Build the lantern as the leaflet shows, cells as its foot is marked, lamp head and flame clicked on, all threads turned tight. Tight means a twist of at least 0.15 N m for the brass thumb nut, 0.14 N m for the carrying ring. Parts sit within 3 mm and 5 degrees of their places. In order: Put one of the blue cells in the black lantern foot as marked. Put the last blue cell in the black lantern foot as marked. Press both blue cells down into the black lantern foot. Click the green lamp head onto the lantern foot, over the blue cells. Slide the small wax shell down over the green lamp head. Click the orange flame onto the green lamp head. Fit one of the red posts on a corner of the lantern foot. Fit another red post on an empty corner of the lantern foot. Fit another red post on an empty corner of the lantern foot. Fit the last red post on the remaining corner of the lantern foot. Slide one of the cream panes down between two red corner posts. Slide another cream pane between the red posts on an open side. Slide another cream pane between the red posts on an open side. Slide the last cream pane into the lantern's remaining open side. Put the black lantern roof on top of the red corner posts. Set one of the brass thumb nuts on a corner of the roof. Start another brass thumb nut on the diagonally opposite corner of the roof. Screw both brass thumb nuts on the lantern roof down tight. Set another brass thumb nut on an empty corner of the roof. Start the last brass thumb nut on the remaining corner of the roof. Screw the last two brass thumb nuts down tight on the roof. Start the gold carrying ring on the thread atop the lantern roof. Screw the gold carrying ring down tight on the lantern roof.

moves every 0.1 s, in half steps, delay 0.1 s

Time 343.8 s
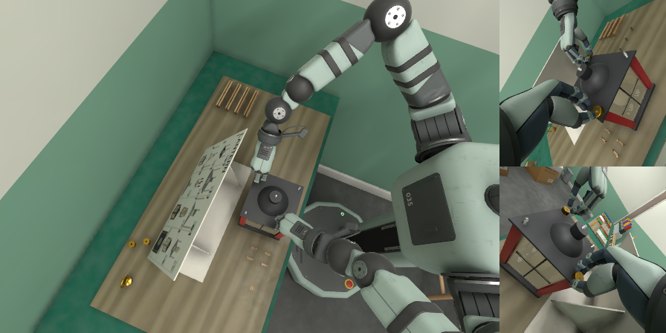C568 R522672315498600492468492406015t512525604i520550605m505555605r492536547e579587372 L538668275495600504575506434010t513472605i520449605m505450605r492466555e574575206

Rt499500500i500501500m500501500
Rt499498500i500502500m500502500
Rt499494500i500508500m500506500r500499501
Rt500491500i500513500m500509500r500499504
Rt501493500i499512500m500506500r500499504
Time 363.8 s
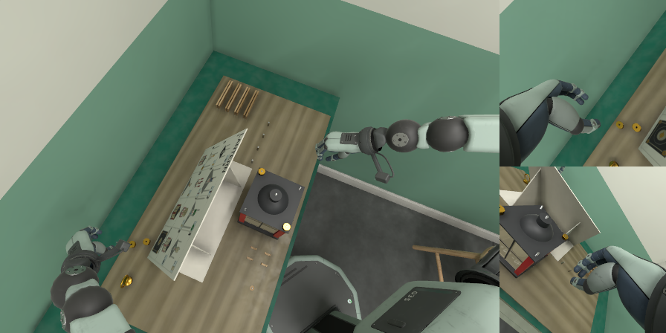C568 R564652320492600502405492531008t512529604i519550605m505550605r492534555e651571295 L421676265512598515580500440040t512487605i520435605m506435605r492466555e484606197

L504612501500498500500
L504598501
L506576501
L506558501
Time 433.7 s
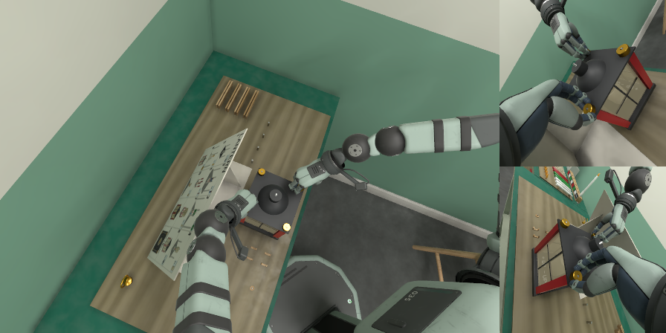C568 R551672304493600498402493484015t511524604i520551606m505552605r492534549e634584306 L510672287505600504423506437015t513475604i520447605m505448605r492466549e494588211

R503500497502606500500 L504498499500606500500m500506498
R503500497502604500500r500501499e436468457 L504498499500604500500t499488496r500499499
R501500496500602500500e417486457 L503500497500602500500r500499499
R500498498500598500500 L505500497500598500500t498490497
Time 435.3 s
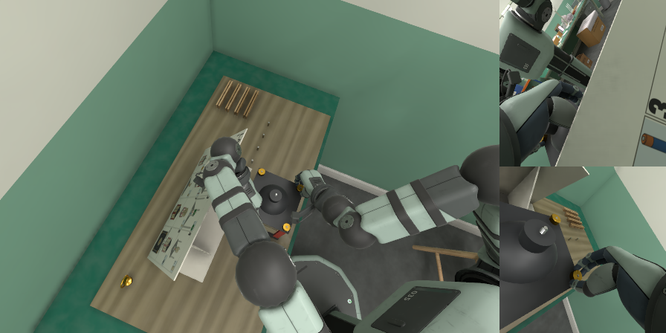C568 R551672305499600507485493599015t512524604i521552605m505553605r491536547e599578280 L510672287503600494437507578016t511476605i520447605m505448605r492464547e514601246

R503498497500470500500 L503498497500470500500t500500499
R502498498500450500500i500501500m500501500 L502498498500450500500t500500499i500498500m500499500
R502498498500424500500t500499500m500501500 L500498498500424500500t500501500m500498500
R502498498500406500500t500497500i500503500m500503500 L500496498502406500500t501502500i500497500m500497500
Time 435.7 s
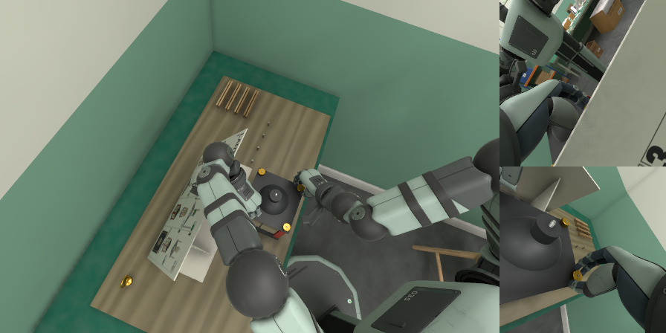C568 R551672305497600506452493588019t512523604i521554606m505555605r491536547e608576286 L510672287505600495415507552019t511478604i520445605m505446605r492464547e508599240

R504498499500400502500t500496500m500504500e604496566 L503496497502400500500i500499500
R504498499500404502500t500497500m500503500 L505496497500404500500t500501500
R504496501500402502500t500499500i500503500r500499504 L503498497500404500500i500499500m500498500r500501504e455476416
R502498502500398500500i499502500r501498505 L500498498502400500500t501500501r500503505
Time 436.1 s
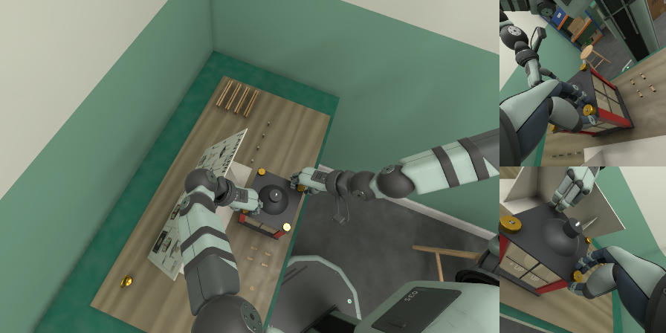C568 R551672304493600502407493536025t512520604i521557606m505558605r491536548e629578300 L511671287506600500401506484023t512479604i520444605m505443605r492464547e498592223

R502498502500392500500r501498506 L500500498502394500500r500502506
R500498500500388500500t501501500r500499505 L500498498500392500500i500499501r500501505
R500498498500386502500 L500498498500390500500r500500504
R502500498500386502500r500500502 L502498498502388500500
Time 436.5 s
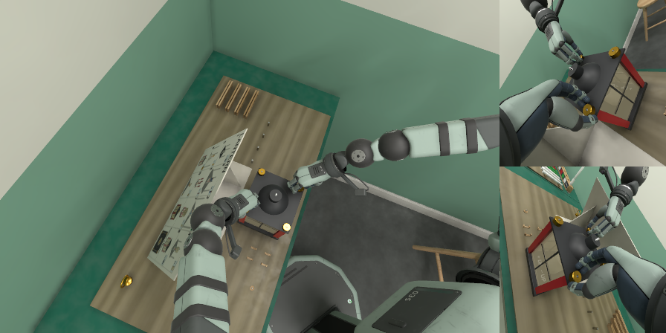C568 R551671304494600497409493460025t512520604i520558606m505558605r491534554e633586307 L510672287504600504441506419024t512479605i520442606m505442605r492466554e493587206

R502500500500388500500 L502498498502390500500
R502500498500390500500 L502498500500392500500
R502500498500396500500 L502498500500394500500e544462549
R504500499500404498500 L502498500502402502500
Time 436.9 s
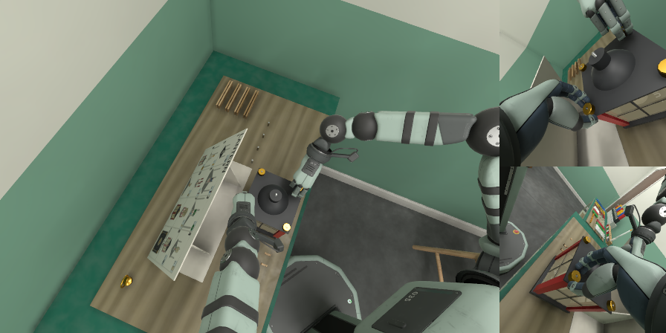C568 R551672305497600494464493407025t513521604i520558606m505558605r492534555e617593306 L510672287499600506515506401024t512479605i520442606m505442605r492466555e499580207

R504498499500408498500 L504498501502408502500e578464593
R503498497500412500500 L504498501500412500500
R503498497500418500500 L504498501500416500500
R503498497500434498500 L504498501502430500500
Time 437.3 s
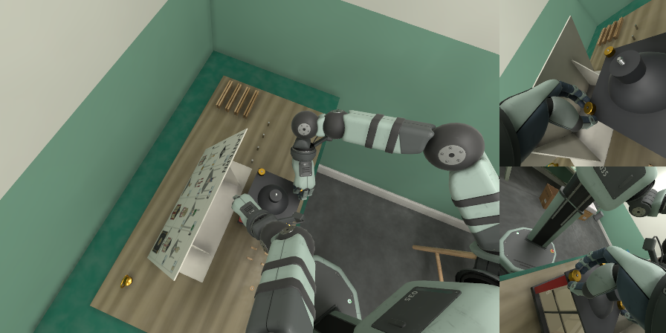C568 R551671305501600494527493404025t513521604i520558606m505558605r492534555e601600301 L510672287494600504570507429025t509480605i520442606m505442605r492466555e516574225

R502498498500454498500 L506498501502450500500
R502498498500476500500 L505498503500472498500t506499500
R504500499 Lt507499500
Lt502500500
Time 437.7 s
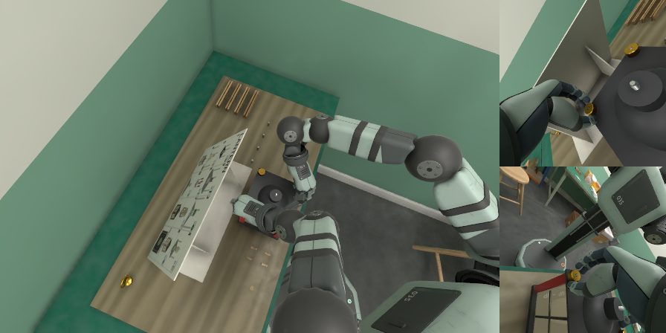C568 R551671305503600494547493412025t513521604i520558606m505558605r492534555e597603298 L510671287493600504585508448024t513479605i520442606m505442605r492466555e523574232

R502500498500500500500
Lt499500500
hold
R503498497t500501500i500498500m500498500 Lt499498500i500502500m500502500
R503498497500502500500t500504500i500494500m500495500 Lt500494500i500506500m500505500
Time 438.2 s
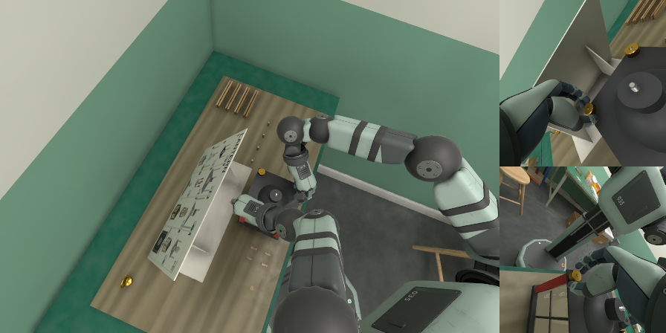C568 R551672305503600494547493412025t513521604i520558606m505558605r492534555e597603298 L510672287494600504585507448024t513479605i520442606m505442605r492466555e523574232

R502500498502504500500t500505500m500495500 L500500498500504500500i500506500m500505500
R502500498502512500500i500494500m500494500 L500500498500512500500t500494500i500507500m500506500
R502500498500520500500t500499500i500498500m500494500 L500500498500520500500t500499499i500501499m500506499
R502500498500540500500t500503499i500497499m500498499 L502500498500540500500t500496499i500504499m500501499
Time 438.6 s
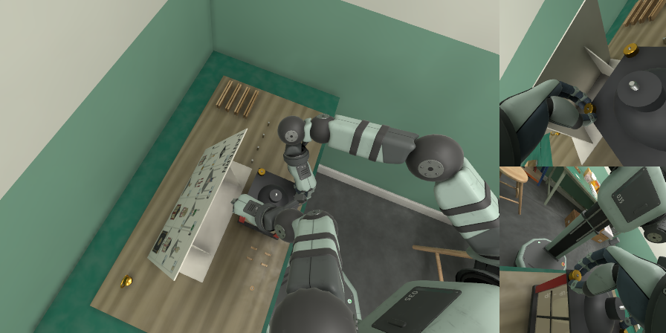C568 R551672305503600495542494409017t512523605i520553606m505553606r492534555e598602299 L510672287494600504582507443016t513476605i520447606m505447606r492466555e521574230

R502500498500562500500t501508498i499495498m500498498r500500499 L502502498500562500500t500490497i499506498m500502498r500500499
R502498498500582500500t502514496i499494498m500496497r500500497 L502502498500582500500t500486496i499509498m500504498r500500497e431504423
R502498498500594502500t502512497 L500502498500594500500t500485496m500506498e449498425
R502498498500598502500t502509498i499496499m500497499 L500500498502600500500i498509497e448512431
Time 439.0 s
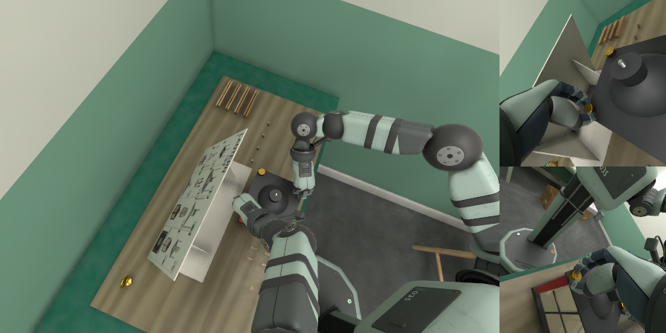C568 R551672305500600494495494400015t512524604i520552605m505552605r492534553e610596304 L510672287496600505547506412015t514475604i521447606m505447605r492466553e510573216

R502498498500598502500r500500498e589468524 L502500498502602500500r500500498
R502498498500600500500t503510498r500500498 L500500500502602500500r500500498
R503498497500600500500r500500498 L500498500502602500500
R503498497500600502500 L502498500500602500500r500500498
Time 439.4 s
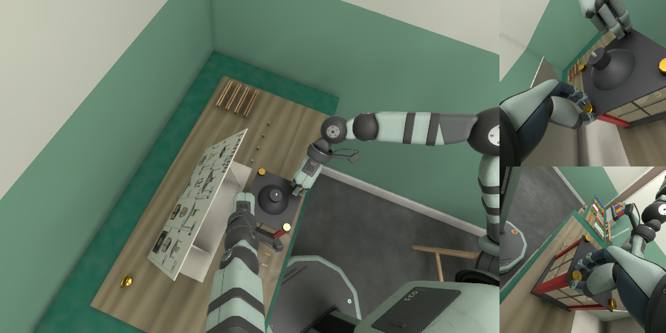C568 R551672305496600495431493428015t511524604i520552605m505552605r492534551e628589308 L510672287501600506477506403014t513475605i520448606m505448605r492466551e499580207

R503498497500600502500t504511497i499495498r500500498 L502498500500600500500
R501498496500600500500t504512496m500496498 L502498498500600500500
R501500496500598500500t504513496i499494498m499495498r500501498e498472481 L502498498502600500500r500499498
R501498496502594500500 L502498498500596500500
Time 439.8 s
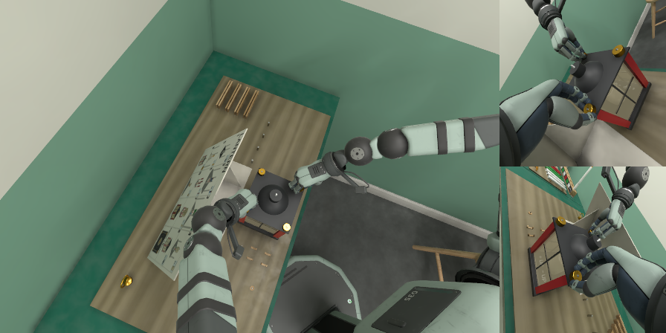C568 R551672305493600499401493492015t511525604i520552605m505552605r492534549e634582305 L510672287505600503418506443015t513475605i520448606m505448605r492466549e498587217

R501498496502586500500 L502498498500586500500
R501498496502568500500t504512497r500501499 L502500498500568500500
R499498496502546500500 L502500498500546500500r499499499
R500498498500526500500 L503498497500526500500
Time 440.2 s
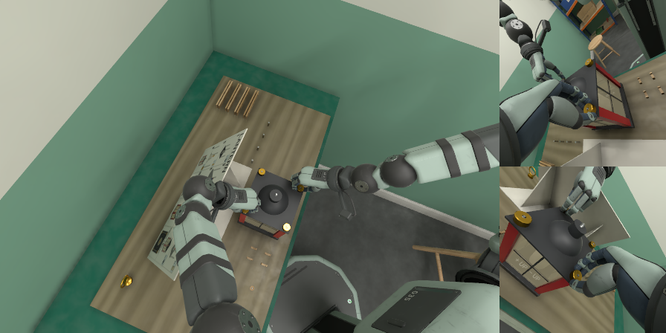C568 R551672305493600504411492545015t512525604i520552605m504552605r492535547e625576297 L510672287506600500400506495015t513475605i520448606m505448605r492465548e501593228

R500498498
Rt504510497r500501500
Rt504508498i499495499m501497499
hold
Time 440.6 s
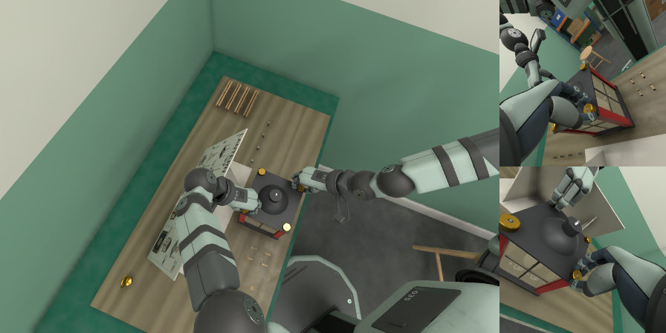C568 R551672305494600504415493552015t512525604i520552605m504552605r492536547e624575296 L510672287506600500400506503015t513475605i520448606m505448605r491464547e501594229

hold
Rt503510497i498494498m500496498
Rt503511497i498493498m500495498 L505498497
Rt503512497
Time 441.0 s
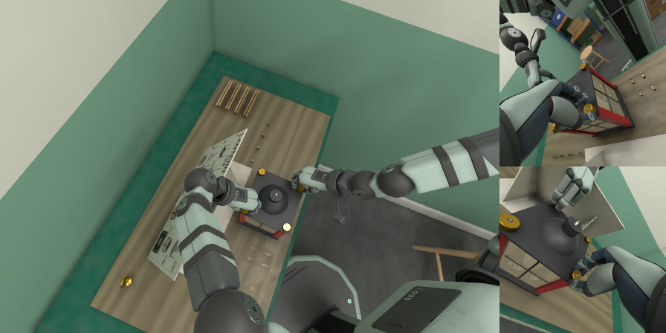C568 R551672305494600504415493552015t513524604i520552606m505552605r492536547e624575296 L510672287506600500400506502015t513475605i520448606m505448605r491464547e501594229

Rt503511497i499494498
Rt503513496i499493498
hold
R501498496500504500500t503514496m499494498 L503498497500504500500t501483495m500507497
R501498496500516500500t504515495i499492497 L503498497500516500500
R501498496500530500500 L505498497500530500500
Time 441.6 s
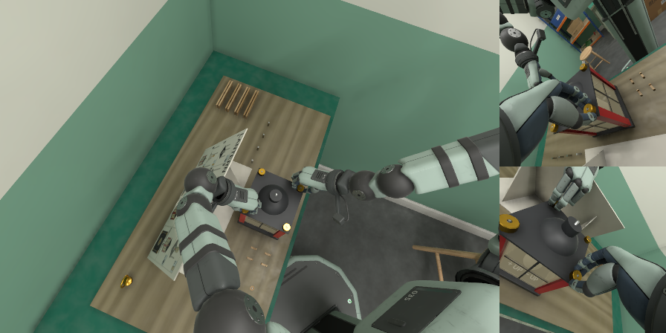C568 R551672305494600504417493555015t512525604i520552606m505552605r492536547e622575295 L510672287506600499400506507014t513475605i520448606m505448605r491464547e502594230

R501500496502544500500 L505498497500544500500
R501498496502550500500 L503498497500550500500
R501498496500546500500 L503498497500546500500
R500498498500536502500 L503498497500534500500t502484495i499507498m499506497
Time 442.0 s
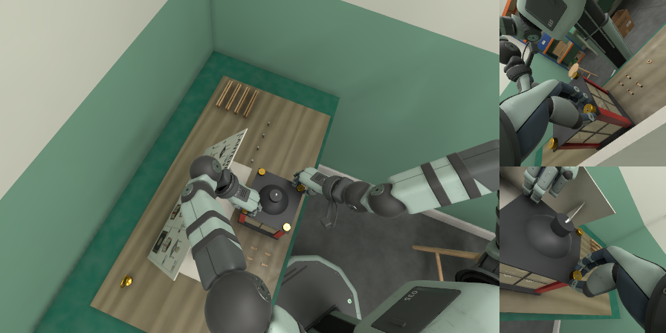C568 R551672305496600506438493578014t513525604i520552605m505552605r492536547e612573286 L510672287506600497408506538014t512475605i520448606m506448605r491464547e505598237

L505498497500518500500t502486496m499505498
Lt502487496i499506498m500504498
Lt502485495m500505498
L503498497t502483495i499507498
Lt502482494i499508498m500506498
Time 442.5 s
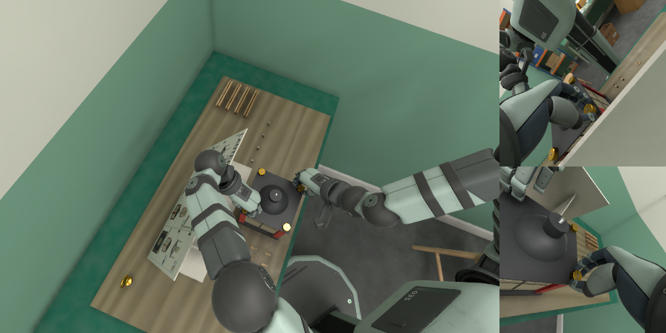C568 R551672305495600506445492583014t513525604i520552605m505552605r492536547e609573284 L510672287505600497411506545015t513476605i520448606m505448605r491464547e506599238

R500498498500506500500 L503498497500504500500m500506497
R501498496500518500500 L503498497500516500500
R501498496500532500500 L503498497500532500500
R501498496500546500500 L503498497500546500500
R500498498500550500500 L503498497500550500500
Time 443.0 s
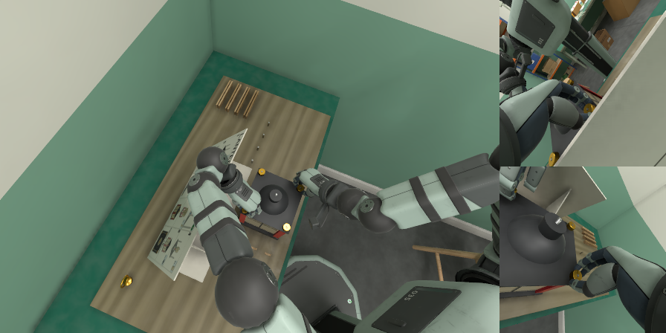C568 R551672305497600507458493591014t513525604i520552605m505552605r492536547e604574280 L510672287505600496419507558014t513475605i521448606m505448605r491464547e509602242

R500498498500546500500e461520481 L503498497500544500500
R501498496502532500500 L503498497500530502500
R501500496502516500500 L503498497500514502500
L503498495500504500500
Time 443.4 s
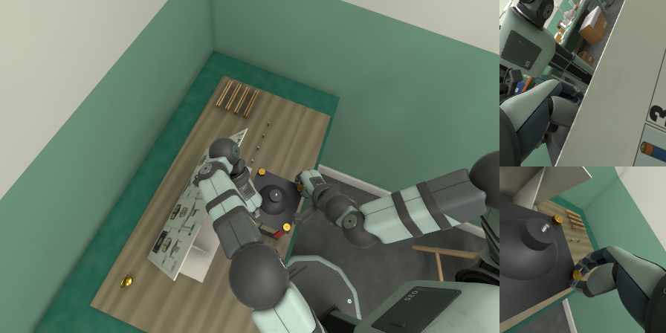C568 R551672305499600508485492598014t513525604i520552605m505552605r492536547e598576276 L511672288503600494438506578014t514475605i521448606m505448605r491464547e512603246

R500498498t503514496m500494497
hold
L503498497
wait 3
R502498498500496500500t502509497i499495498m500496498 L503498497500496500500t500489497i499505498m500503499
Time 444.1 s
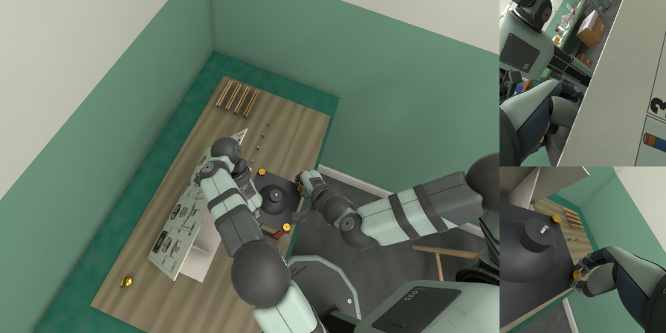C568 R551672305499600508486492599014t512525604i520552605m505552605r492536547e598577276 L511672288503600494438507578014t514475605i521448606m505449605r491464547e512603246

R502498498500490500500t501502500i500499500m500499500 L503498497500490500500t500497500i500501500m500501500
R502498498500472500500t500499500i500501500m500501500 L503498497500470500500t500501500i500499500m500499500
R500498498500450500500 L503498497500450500500
R502498498500424500500t500499500i500501500m500501500 L501498496500424500500t501500500i500499500m500499500
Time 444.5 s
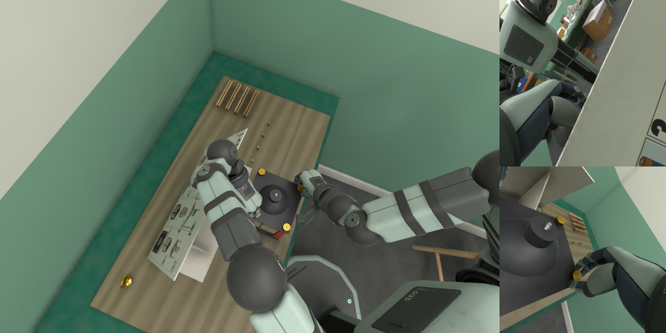C568 R551672305498600507466492594018t512523604i521554606m505553605r492536547e602575279 L511672287504600495424507565018t513478605i521447606m505447605r491464547e509602243

R502498498498406500500m500501500 L501496496500404500500t501500500i500498500m500499500
R504498499500400500500t500497500i500503500m500503500e608504586 L503496497500400500500t501503500i500496500m500496500
R504498501500402502500 L502496498500404500500t500504499i499494499m500494499r500501503
R504498501500402500500 L502498498500404500500t500502499r501502505
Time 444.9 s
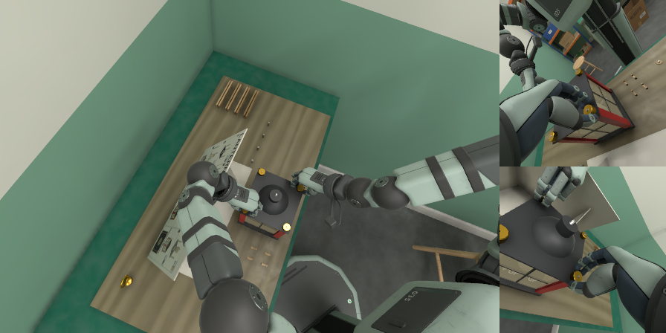C568 R551672304494600504415493552022t512521604i521556605m505556605r492536547e623575295 L511671287506600499400506502024t513480605i521444606m505444605r491464547e501593229

R502498500500398500500i500502500m500502500r500499504 L502498498502398500500t499500499i499498499m500498500r501502506
R502498498500392500500r500498505 L502498498502396500500r500501505
R500498498500388502500m501501500r500498506 L500498498500392500500
R500498500500386502500i499501500r500499504 L500500498500390500500r500500502e497466438
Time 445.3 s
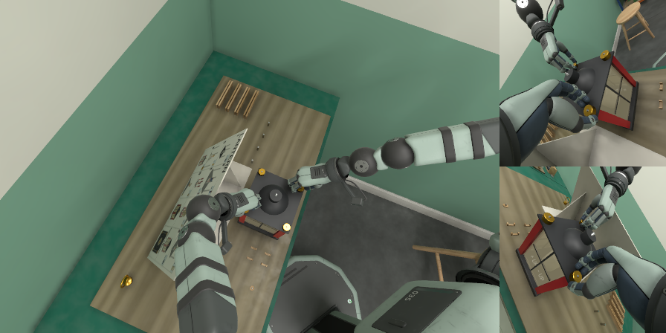C568 R551672304493600499402493479025t512520604i521558605m505558605r492534552e634583305 L511671287505600504426506433026t513480604i520442605m505441605r491466554e499584214

R500498500500388500500r500500503 L500500498500388500500
R502500500500388500500r500500502 L502498498502388502500
R502500498500390500500 L502498498502392502500r500500501
R502500498500394500500 L502498498500396502500e554464541
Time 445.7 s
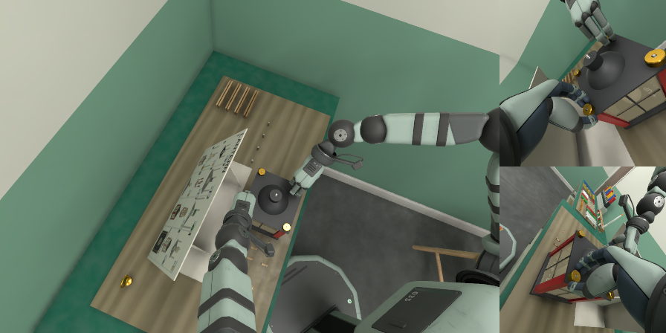C568 R551672305496600494447493415025t512520604i520558605m505558605r492534555e621590307 L510672287500600506497506400026t513480604i520442605m505442605r492466555e504576209

R503498497500402498500 L502498500500402500500
R503498497500408498500 L502496500502408500500
R502498498500414498500 L504498501502412500500
R504500499500418500500 L504498501502416500500
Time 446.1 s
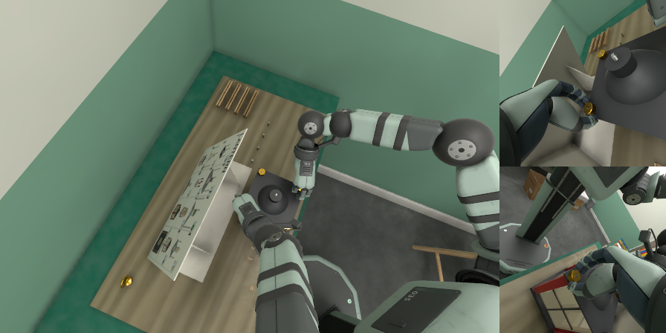C568 R551672305501600494512494401025t512520604i520558605m505558605r492534555e604599302 L510672287495600505559507420026t513480604i520442605m505442605r492466556e521569223

R503498497500434500500 L502498500502430500500
R503498497500454498500 L500498498500450500500
R501498496500476498500 L500498498500472500500
hold
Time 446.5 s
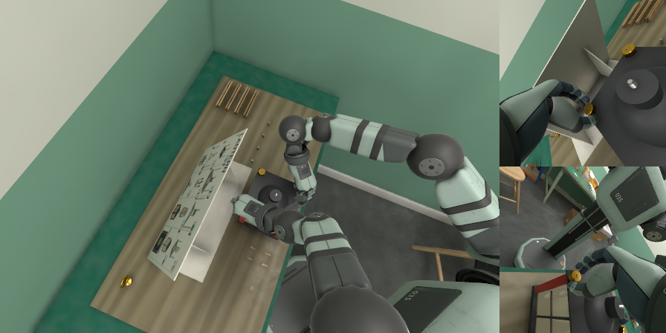C568 R551671305503600494547493412025t512520604i520558605m505558605r492534555e597603298 L510672287493600504585508448026t513480604i520442605m505442605r492466556e533570233

R502498498500498500500
L502500498
hold
hold
hold
